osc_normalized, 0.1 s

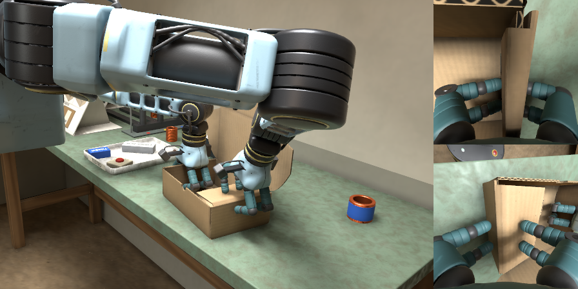R 456 -104 62, 2 42 -91, 5 90 42, 38, tips 19 -27 112, 19 27 112, -19 28 112, -19 -27 112. L 472 108 -1, -1 8 -100, 7 99 8, 5, tips 19 10 107, 19 -11 105, -19 -11 105, -19 10 104. Base. Camera -54 -715 454, 56 76 -32, 81 -58 4

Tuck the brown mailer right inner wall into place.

[0.000, -0.005, -0.029, -0.098, 0.005, 0.001, 0.29, 0.000, 0.000, 0.000, 0.000, 0.000, 0.000, 0.000, 0.000, 0.000, 0.000, 0.000, 0.000, 0.000, 0.000, 0.000, 0.000, 0.000, 0.000, 0.96, 0.000, 0.000, 0.000, 0.000, 0.000, 0.000, 0.000, 0.000, 0.000, 0.000, 0.000, 0.000, 0.000, 0.000, 0.000]
